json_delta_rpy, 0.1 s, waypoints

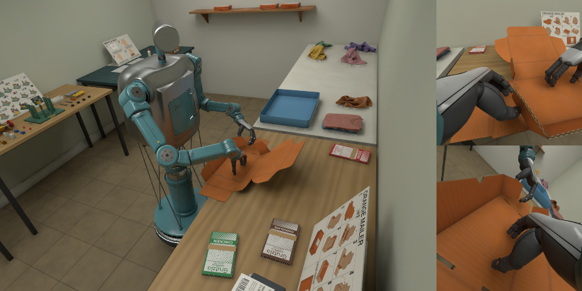R 449 -21 777, 1 1 -100, 1 100 1, 68, tips 18 4 124, 21 88 125, 4 86 125. L 396 173 803, 9 -64 -76, -99 -13 -1, 36, tips 14 -22 124, 21 -72 125, 4 -74 125. Base. Camera 978 -1041 1686, -44 71 -55, 87 48 -9

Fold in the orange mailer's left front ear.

{"right": {"position": {"x": -3.6, "y": -4.2, "z": -18.0}, "rotation": {"roll": -0.5, "pitch": 0.4, "yaw": 0.3}, "grip": 0.55, "thumb": {"thumb_x": -2.1, "thumb_y": 5.9, "thumb_z": 0.1}, "index": {"index_x": 0.0, "index_y": -1.0, "index_z": 0.0}, "middle": {"middle_x": 0.0, "middle_y": 0.2, "middle_z": 1.1}}, "left": {"position": {"x": -2.4, "y": -58.3, "z": 0.0}, "rotation": {"roll": -4.6, "pitch": -0.3, "yaw": -18.1}, "grip": 0.41, "thumb": {"thumb_x": 1.4, "thumb_y": 4.4, "thumb_z": 0.9}, "index": {"index_x": 0.0, "index_y": -2.0, "index_z": 1.0}, "middle": {"middle_x": 0.0, "middle_y": 0.0, "middle_z": 1.0}}, "base": {"forward": 0.2, "left": 0.0, "turn_left": 0.0}}
